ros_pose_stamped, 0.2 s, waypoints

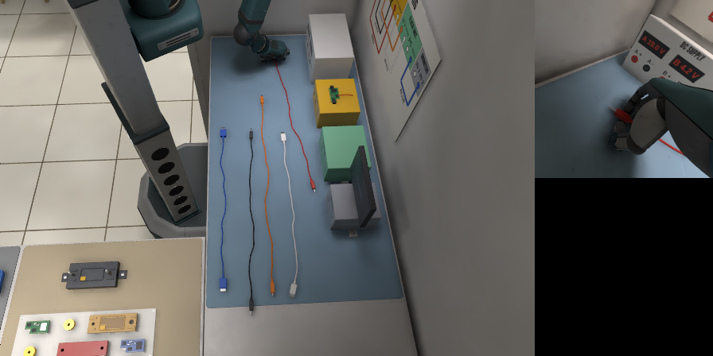R 429 9 -5, 8 21 -97, 94 -33 0, 13, tips 18 27 106, 17 66 107, 6 44 74. Base. Camera -171 -873 1076, 26 39 -88, 85 -53 1
pose: {position: {x: 0.4291, y: 0.0090, z: -0.0049}, orientation: {x: -0.811, y: -0.574, z: -0.093, w: 0.065}}
gripper: {position: 0.0126}
thumb: {thumb_x: 0.0177, thumb_y: 0.0274, thumb_z: 0.1056}
index: {index_x: 0.0174, index_y: 0.0664, index_z: 0.1073}
middle: {middle_x: 0.0063, middle_y: 0.0436, middle_z: 0.0742}
base: {forward: 0.0000, left: 0.0000, turn_left: 0.000}

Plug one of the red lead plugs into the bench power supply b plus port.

pose: {position: {x: 0.4287, y: 0.0086, z: -0.0066}, orientation: {x: -0.811, y: -0.574, z: -0.094, w: 0.066}}
gripper: {position: 0.0063}
thumb: {thumb_x: 0.0177, thumb_y: 0.0315, thumb_z: 0.1066}
index: {index_x: 0.0184, index_y: 0.0614, index_z: 0.1084}
middle: {middle_x: 0.0063, middle_y: 0.0433, middle_z: 0.0737}
base: {forward: 0.0001, left: 0.0000, turn_left: 0.000}
